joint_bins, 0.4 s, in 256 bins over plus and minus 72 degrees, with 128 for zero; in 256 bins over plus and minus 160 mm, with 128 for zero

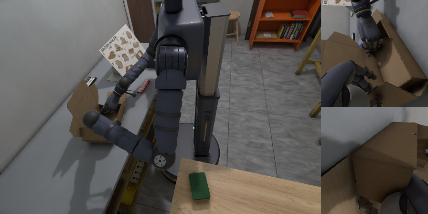R joints 24 25 -64 95 5 -30 -38, 517 8 787, 81 -3 -59, -3 100 -9, 0, tips 18 32 122, 24 46 124, 4 43 122, -12 47 122, -28 88 110. L joints 7 42 -13 115 62 -69 -64, 474 232 891, 41 10 -90, -13 99 5, 21, tips 15 -38 123, 21 -91 128, 4 -55 125, -12 -73 122, -28 -75 109. Torso joints 745. Base. Camera 55 734 1583, 10 -67 -73, -99 -2 -12

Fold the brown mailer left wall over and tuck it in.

128 128 128 128 128 128 128 0 128 128 128 128 128 128 128 128 128 128 128 128 128 128 128 124 128 134 126 132 131 132 19 127 138 132 128 131 127 128 122 131 128 130 128 128 129 128 128 128 128 128
